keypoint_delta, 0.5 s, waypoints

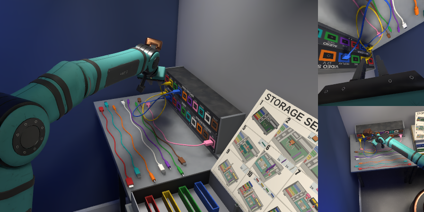R -5 470 1062, 17 71 68, -97 0 24, 29. Camera 641, 1 48 88, 100 -2 0

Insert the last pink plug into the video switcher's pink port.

R476525608433500523432500484
